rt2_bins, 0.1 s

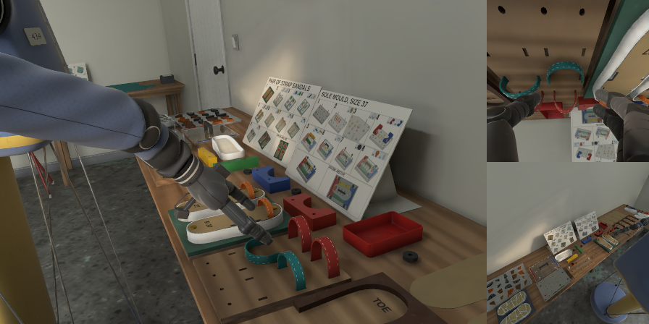R 622 -338 72, 60 24 -76, -26 96 9, 96, tips 0 -60 177, 15 58 178, -15 58 178. Base. Camera 589 -1138 474, 3 95 -32, 99 -6 -9

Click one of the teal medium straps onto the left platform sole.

0 127 128 124 129 126 125 94 128 128 128 128 128 128 128 128 128 128 128 128
